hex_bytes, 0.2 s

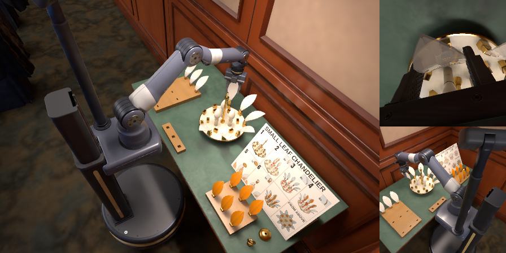R 254 947 1036, -4 99 -10, 93 0 -37, 55. Base. Camera 1096, 1 78 63, 100 -1 0

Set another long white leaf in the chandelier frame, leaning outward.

8127FC8BC800800800B9E800800800
